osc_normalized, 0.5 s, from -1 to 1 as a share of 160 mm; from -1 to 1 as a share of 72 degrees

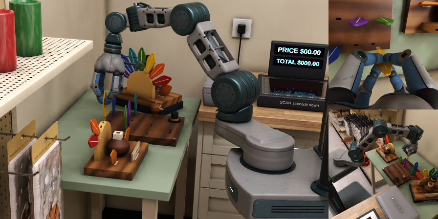R 535 -383 130, 13 16 -98, 84 51 20, 5, tips 0 -12 156, 12 0 157, 0 12 157, -12 0 156. Camera 461 1396 721, -7 -94 -33, -100 6 4

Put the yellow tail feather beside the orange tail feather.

[0.124, 0.658, 0.302, -0.090, -0.002, -0.008, 1.00, 0.000, 0.000, 0.000, 0.000, 0.000, 0.000, 0.000, 0.000, 0.000, 0.000, 0.000, 0.000]
